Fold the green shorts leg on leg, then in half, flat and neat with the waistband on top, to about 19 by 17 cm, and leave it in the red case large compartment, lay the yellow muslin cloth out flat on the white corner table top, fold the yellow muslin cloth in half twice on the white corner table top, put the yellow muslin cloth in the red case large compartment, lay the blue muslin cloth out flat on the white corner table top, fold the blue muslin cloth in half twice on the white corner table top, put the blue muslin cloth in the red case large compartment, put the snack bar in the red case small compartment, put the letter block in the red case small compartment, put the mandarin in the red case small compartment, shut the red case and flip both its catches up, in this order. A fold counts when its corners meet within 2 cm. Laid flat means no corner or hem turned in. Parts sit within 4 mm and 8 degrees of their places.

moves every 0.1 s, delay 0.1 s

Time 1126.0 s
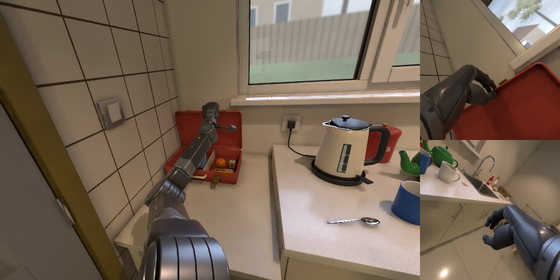C524 R618586233540591515585457531020t515529624i523564625m506565625r490540566l479539560e593562140 L507558467512531594496595469002t515462624i524445626m506445626r490457556l478458550e462593351 E576523

L498501490501499500500
L499501492501499501500
L499501494
L500501496
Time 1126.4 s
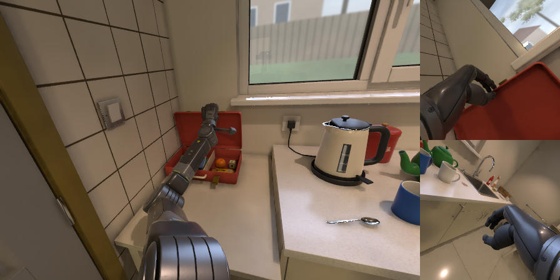C524 R618586233540591515585457531020t515529624i523564625m506565625r490540566l479539560e593562140 L506559464511529595496596471002t515462625i524445626m506445626r490457556l478458550e461596349 E576523

L500500497500499500500
hold
hold
L501500500
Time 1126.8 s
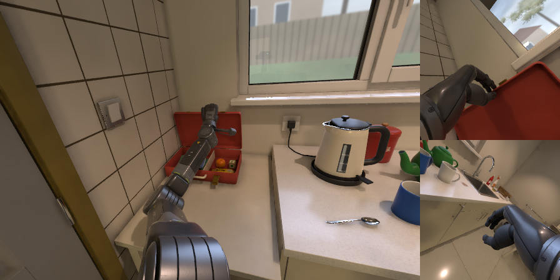C524 R618586233540591515585457531020t515529624i523564625m506565625r490540566l479539560e593562140 L506559464510529595497596471002t515462625i524445626m506445626r490457556l478458550e461596349 E576523

hold
Lt501492498i499504499m500502499
L501501499t500497500i500501500m500501500
L501502499499501500500t500501500i500499500m500499500
L501501500t500502500m500499500
L501500501499500500500t500499499i500503499m500502499
L502499501498499501500t500500499i499503499m500502499
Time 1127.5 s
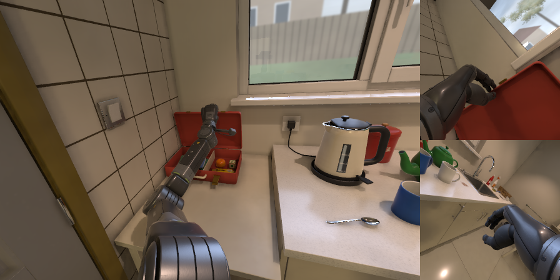C524 R618586233540590515585457531020t515529624i523564625m506565625r490540566l479539560e593562140 L506559464511530595497596471006t515464625i525442627m506442626r490457556l478458550e461596349 E576523

L502499501t500503500i499500499m500499499
L501498500t500509500i499490499m499493499r500502502l500501502
L500498499499500500500t500503500i499496498m500497499r500502504l500501503
L500496497499500500500t500506500i499493499m500494500r500501503
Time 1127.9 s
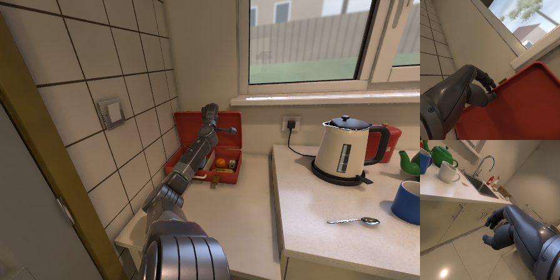C524 R618586233540591515585458531020t515529624i523564625m506565625r490540566l479539560e593562140 L506559465510531594496595469015t515468624i524437626m506438625r490458557l478459552e461594349 E576523

L500496496499500500500t500503500i500498500m500497500r500501506l501502505
L500496495t500508500i500494500m500492500
L499496494499500500500t500503500i500499500m500497500r500501504l500500503
L498497493499499500500t500507500i500494500m500494500r500500502l500500502
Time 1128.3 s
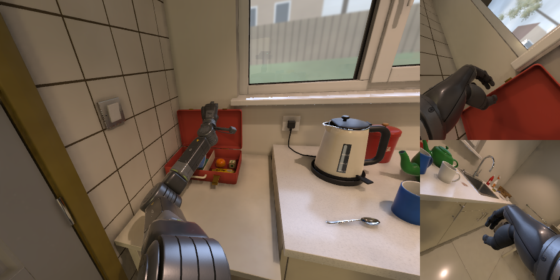C524 R616586236540591515585457531020t515529624i523564625m506565625r490540566l479539560e591561143 L502558465509533594497595468027t515474624i523432625m506432625r490460563l478461557e456593350 E576523

L498497492499499500500t500503500i500498500m500498500r500500502
L498498491499499500500t500508500i500493500m500493500r500500502l501500502
L498498490t500502500i500498500m500498500e492498497
L498498490499499500500t500506500i500493500m500494500e492499496
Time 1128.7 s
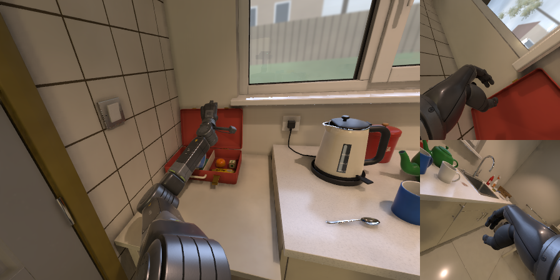C524 R616586236540591515585458531020t515529624i523564625m506565625r490540566l479539560e591561143 L501558462508534594497594466038t515480624i523427625m506426625r490460566l479461559e453593349 E576523

L498498490t500505500i500494500m500495500
L498499491499499500500
L498500492499499501500m500498500
L499500494
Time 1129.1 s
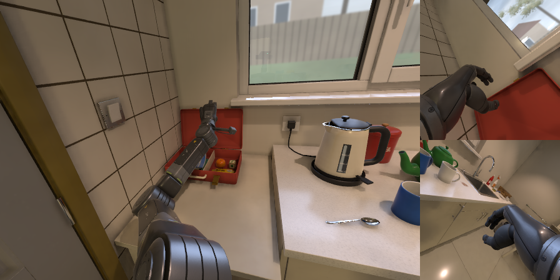C524 R614586232540591515585457531020t515529624i523564625m506565625r490540566l479539560e589561139 L500557456508535593497594465049t514485624i523421625m506421625r490460566l479461559e450594345 E576523

L499500495499500500500
hold
hold
hold
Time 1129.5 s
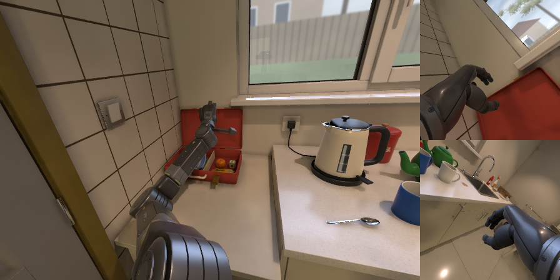C524 R618586233540591515585457531020t515529624i523564625m506565625r490540566l479539560e593562140 L503559455508536593497593464050t515485624i523421625m506421625r490460566l479461559e453595345 E576523

hold
hold
L501499499
L502499500
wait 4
Le495492501
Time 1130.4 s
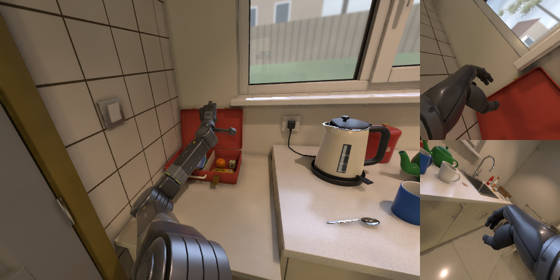C524 R618586233540591515585457531020t515529624i523564625m506565625r490540566l479539560e593562140 L504559456508536593497593464050t515485624i523421625m506421625r490460566l479461559e454595345 E576523

Le490486501
L500498499e489483501
Le490483501
Le491483501
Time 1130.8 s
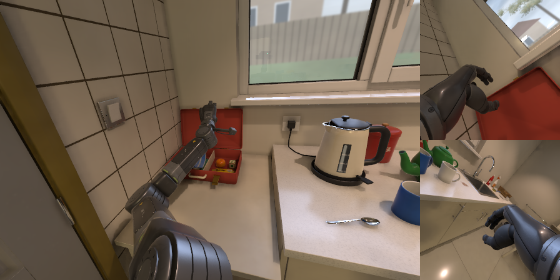C524 R618586233540590515585457531020t515529624i523564625m506565625r490540566l479539560e593562140 L504559456508536593497593464050t515485624i523421625m506421625r490460566l479461559e449588346 E576523

hold
hold
hold
L502499502t500496500i500503500m500503500
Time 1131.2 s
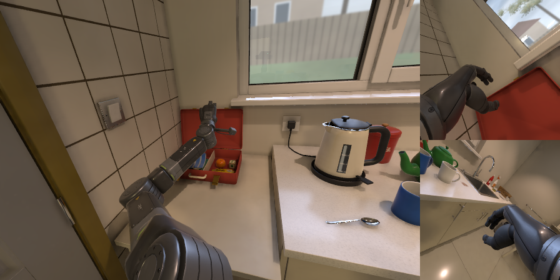C524 R614586232540591515585458531020t515529624i523564625m506565625r490540566l479539560e589561139 L500558455508536593497593464050t515485624i523421625m506421625r490460566l479461559e445585345 E576523

L502499505t500490500i500509500m500509500
L504499510499501501500t500488500i500512500m500512500
L504499513t500493500i500508500m500508500
L506499515499501500500t501496499i500502499m500502499r500500499l500500499
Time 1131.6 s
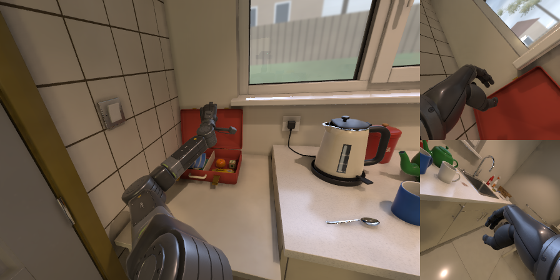C524 R614586232540590515585457531020t515529624i523564625m506565625r490540566l479539560e589561139 L501558459508537592496593463028t515475624i523432625m506432625r490460566l479461559e447584347 E576523

L505500516499501500500t501500500i500502500m500502500r499500500l500501500e510490509
L506499516499502500500t500501500i501500500m500501500r500500501e510488509
L505499516t500497500i500502500m500503500r500500499l500500499
L505499516499502500500t500499500m500502500r501500500l501500500
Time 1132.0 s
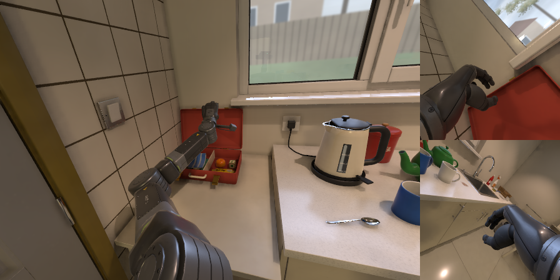C524 R616586236540590515585457531020t515529624i523564625m506565625r490540566l479539560e591561143 L503559469509539592496592462025t515474624i524433625m506434625r490460566l478461559e452580353 E576523

L505499517t500498500i500501500m500501500
L505499516500502500500t500494499i500503500m500503499r500500499l500500499
L505499516t499500500i500499500m500501500r499500500l500500501
L504499515500502500500t500497500i500501500m500502500r500500499l500499500
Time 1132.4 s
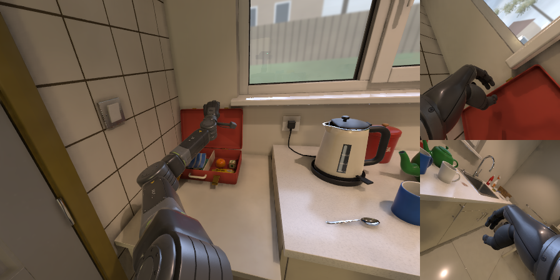C524 R616588237540591515585457530020t515529624i523564625m506565625r490540566l479539560e590563144 L508561478513539591494592461019t515470624i524435625m506437625r490460565l479461559e459579359 E576523

L505499514t500502501m500499501r500500501l500500501
L503499511500501500500
L502499507500501500500
L501498503m500499500
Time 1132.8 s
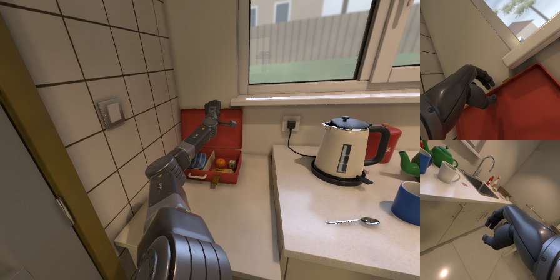C524 R616586236540591515585458531020t515529624i523564625m506565625r490540566l479539560e591561143 L506560481513539591494592461020t515471625i524435625m506436626r490460566l479461560e462573359 E576523

hold
hold
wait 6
L500498499
L501498500
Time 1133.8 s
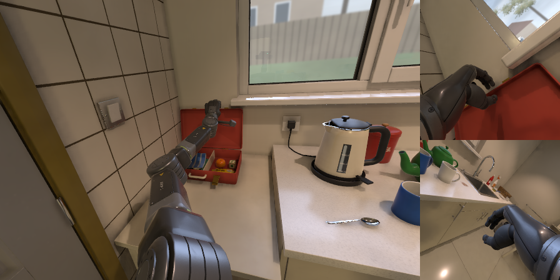C524 R616586236540591515585458531020t515529624i523564625m506565625r490540566l479539560e591561143 L506560482514539591494592461021t515471625i524435625m506435625r490460566l479461560e463573359 E576523

L502498503501501500500
L502499505
L502499506501501500500
L502499505
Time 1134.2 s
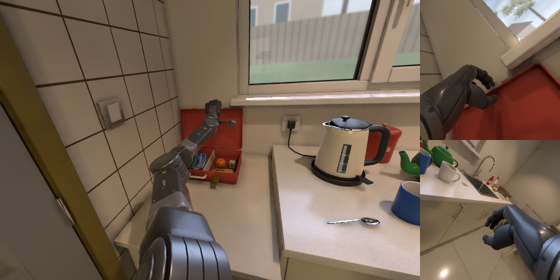C524 R616586236540591515585458531020t515529624i523564625m506565625r490540566l479539560e591561143 L507560484515539591493592462021t515471625i524435625m506435625r490460566l479461560e466571360 E576523

L502499505
L501499505501501499500
L501497504
L501498502
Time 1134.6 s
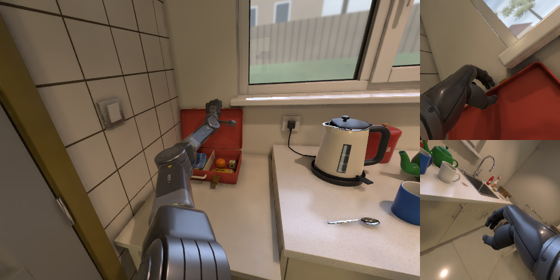C524 R616586236540591515585458532020t515529624i523564625m506565625r490540566l479539560e591561143 L508560487516537591494593463021t515471625i524435625m506435625r490460566l479461560e469567362 E576523

L501498500
hold
hold
Lt500496500i500502501m500503500
Lt500494500i500504501m500505500
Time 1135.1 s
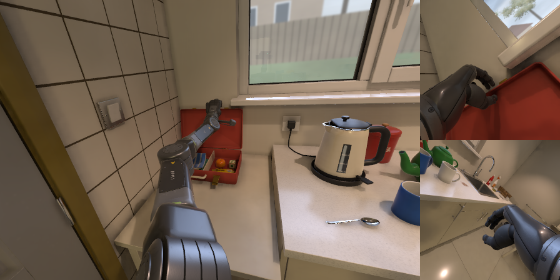C524 R616586236540591515585458531020t515529624i523564625m506565625r490540566l479539560e591561143 L508560488516537591494593463021t515471625i524435625m506435625r490460566l479461560e470565362 E576523

Lt500494500i500505500m500505500
Lt500494500i500507500m500506500
Lt500495500i500507500m500506500
Lt500495500i500507500m500506500
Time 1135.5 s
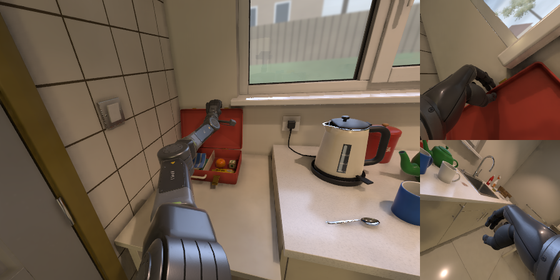C524 R616586236540591515585458531020t515529624i523564625m506565625r490540566l479539560e591561143 L508560488516537591494593463006t515464625i524442626m506442626r490460566l479461560e470565362 E576523

Lt500494499i500505499m500501499
Lt500497499m500502499
Lt501493497i498506497m499505497r500500498l500499498
Lt501489496i498508497m499508497r500500497l501500497
Lt501488496i498508497r500500497l501499497
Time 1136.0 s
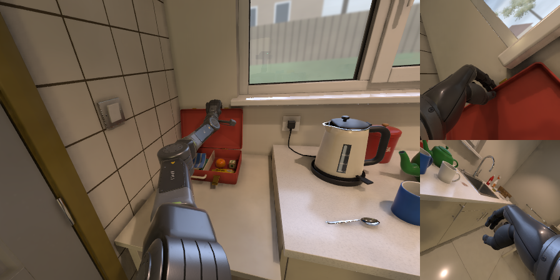C524 R616586236540591515585458531020t515529624i523564625m506565625r490540566l479539560e591561143 L508560488516537591494593463000t515460624i524445626m506445625r490460564l479461558e470565362 E576523

Lt501488496r500500497l501499497
Lr500500497
Li498508497r500500497l500500498
Lr500500497l500500498
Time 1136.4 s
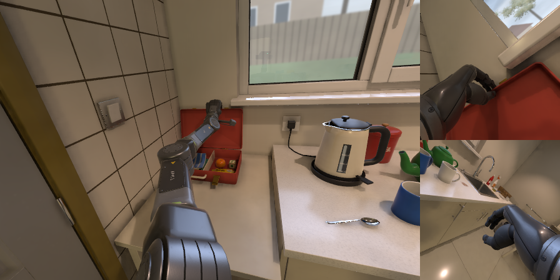C524 R616586236540591515585458531020t515529624i523564625m506565625r490540566l479539560e591561143 L508560488516537591494593463000t515460624i524445626m506445626r490460561l479460555e470565362 E576523

hold
Lr500499497l500499498
hold
L499499497
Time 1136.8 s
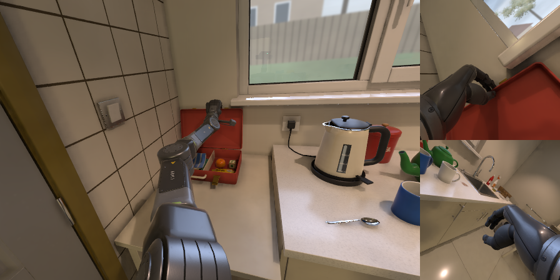C524 R616586236540591515585458531020t515529624i523564625m506565625r490540566l479539560e591561143 L508560488516537591494593463000t515460624i524445626m506445626r490459558l479459552e470565362 E576523

L499498495r499499499l500499499
L499498493
L498497491501500500500
L497497489r500498499
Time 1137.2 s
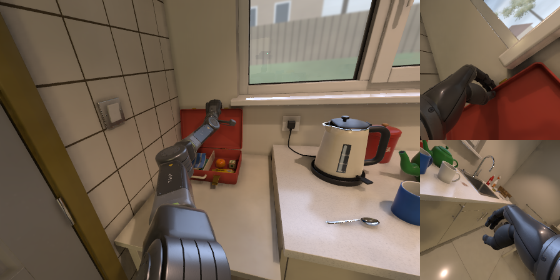C524 R616586236540591515585458531020t515529624i523564625m506565625r490540566l479539560e591561143 L508559486516537591494593463000t515460624i524445626m506445626r490459556l478458551e468569361 E576523

L497497488
L497496487501500500500
L497497487502500500500
L497497487502499500500
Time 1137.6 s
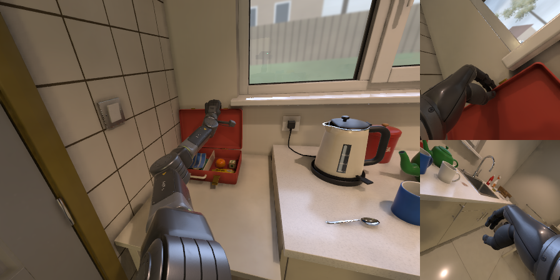C524 R616586236540591515585458531020t515529624i523564625m506565625r490540566l479539560e591561143 L506558482516536592494593465000t515460624i524445626m506445626r490457556l478458551e463575359 E576523

L497497487502499500500
L497497487502499500500
L497498487502500500500
L497498487502499500500
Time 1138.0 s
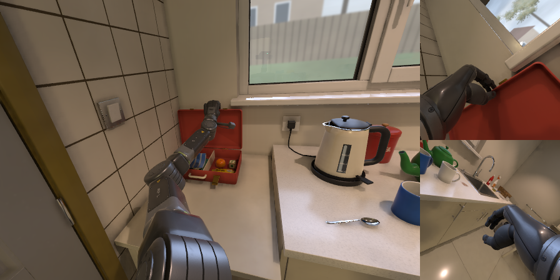C524 R616586236540591515585458532020t515529624i523564625m506565625r490540566l479539560e591561143 L505558478515533593494594467000t515461625i524446626m506445626r490457556l478458551e459580357 E576523

L497498487503499500500
L498499487503499499500
L498499487503499499500e492508494
L498499488503499500500
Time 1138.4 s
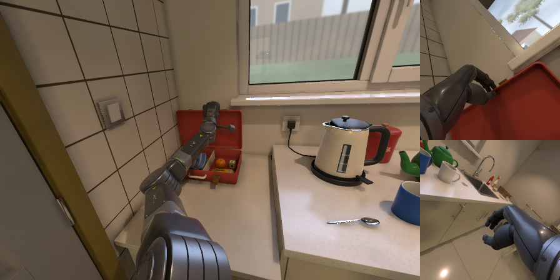C524 R616586236540591515585458532020t515529624i523564625m506565625r490540566l479539560e591561143 L504558472514529595496596471001t515461625i524446626m506446625r490457556l478458551e456584354 E576523

L497499488503499500500
L497499487503499500500
L498500487503499499500t501486495m500504498
L498500487504499499500
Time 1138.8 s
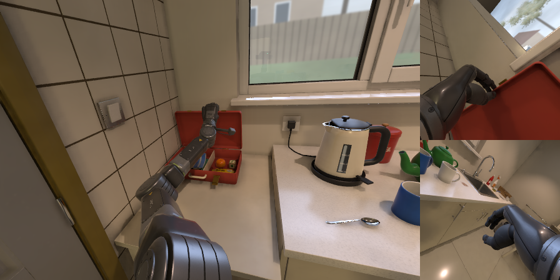C524 R616588237540591515585458530020t515529624i523564625m506565625r490540566l479539560e590563144 L505560470514525596496597475001t515462625i524446626m506446625r490457556l478458551e455590354 E576523

L498500488503499500500
L498500488503498500500
L498500488503498500500
L498501487504499500500
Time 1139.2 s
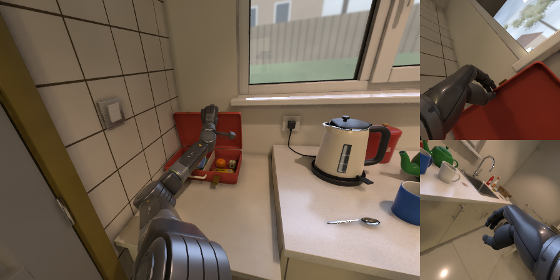C524 R616588237540591515585458530020t515529624i523564625m506565625r490540566l479539560e590563144 L504561465511520597497598480001t515462625i524446626m506446625r490457556l478458551e454594352 E576523

L498501487504499500500
L498501487503499500500e495507494
L498501488503499500500e495506494
L498502488503499500500e496507494
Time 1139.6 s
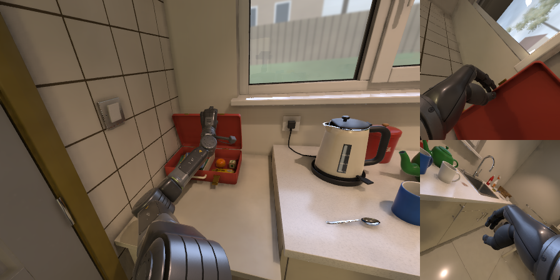C524 R616588237540591515585458530020t515529624i523564625m506565625r490540566l479539560e590563144 L503562461510515598498599485001t515463625i524446625m506446625r490457556l478458551e452598349 E576523

L498502488504499499500i498506498m500503498
L498502488504499500500
L498502488504499500500
L498503488503499500500
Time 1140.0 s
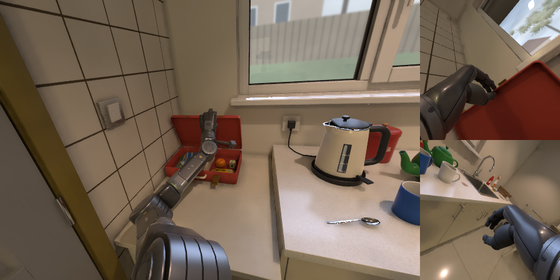C524 R616588237540591515585458530020t515529624i523564625m506565625r490540566l479539560e590563143 L502563457509510599499600490002t515463625i523446626m506446625r490457556l478458551e451602346 E576523

L498503488503498500500i499505498m500502500
L498503488503498500500
L498503489504499500500
L499502490503499500500
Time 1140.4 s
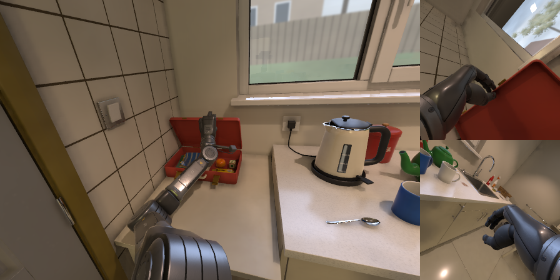C524 R616588237540591515585457530020t515529624i523564625m506565625r490540566l479539560e590563144 L501565453507504600499600496002t515464625i523446625m507446625r490457556l478458551e450605343 E576523

L499501492502499500500
L500500494501499500500
hold
hold
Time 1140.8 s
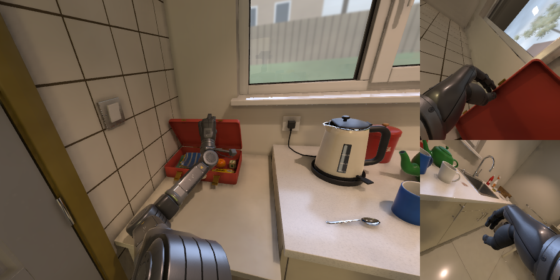C524 R616588237540591515585457530020t515529624i523564625m506565625r490540566l479539560e590563143 L500566451506502600499600498002t515464625i523446625m507446625r490457556l478458551e450607342 E576523

hold
Lt502483494
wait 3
L500499497500500500500
L499501495501500500500
L499502493502500500500
L498503491502500500500
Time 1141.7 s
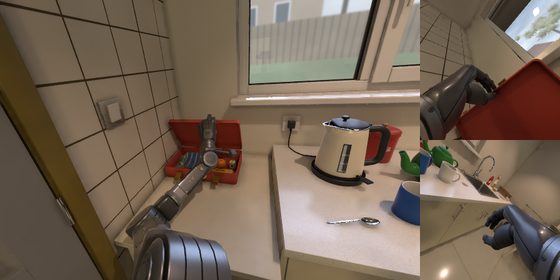C524 R616588237540591515585457530020t515529624i523564625m506565625r490540566l479539560e590563144 L500567450506500600500600500002t515464625i523446625m507446625r490457556l478458551e449608341 E576523

L498504490502500500500
L498505490502500500500
L499505490502500500500
L499505490503500500500
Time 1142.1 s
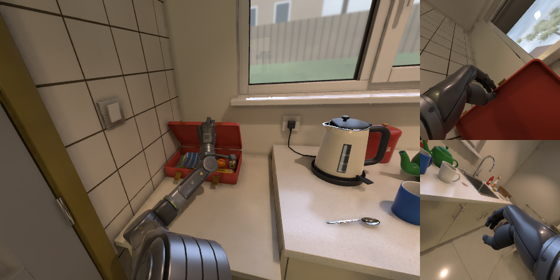C524 R616588237540591515585457530020t515529624i523564625m506565625r490540566l479539560e590563144 L499569446506496600500600504003t515464625i523446625m507446625r490457556l478458551e448609339 E576523

L499506490503500500500
L499506490503500500500t501482493i499504498m500501499
L499506490503500500500
L499506491503500500500
